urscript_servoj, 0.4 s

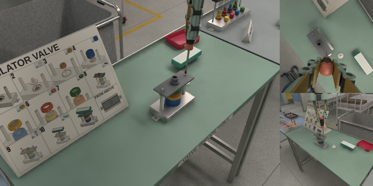R joints -25 40 77 0 63 -20, 835 377 288, 0 0 -100, 71 -70 0, 31. Torso joints 156. Camera 379 1066 736, 53 -54 -66, -71 -70 0
servoj([-0.4374, 0.6903, 1.3460, -0.0003, 1.1037, -0.3558])
rq_move(211)
set_torso([0.156])

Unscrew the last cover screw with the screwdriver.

servoj([-0.4339, 0.6914, 1.3496, 0.0028, 1.0986, -1.0565])
rq_move(255)
